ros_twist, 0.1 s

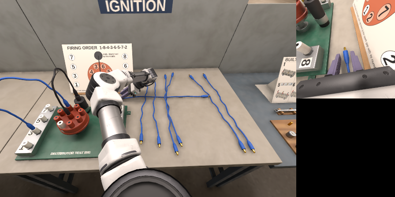R 839 143 36, -6 78 -62, 100 8 0, 28. Base. Head -2 47. Camera 250 -2 633, 68 -2 -73, -3 -100 0

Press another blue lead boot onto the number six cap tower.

twist: {linear: {x: 0.000, y: 0.027, z: -0.063}, angular: {x: 0.00, y: 0.00, z: 0.00}}
gripper: {position: 0.028}
cmd_vel: {linear: {x: 0.000, y: 0.000}, angular: {z: 0.00}}
head: {pan: 0.00, tilt: 0.00}
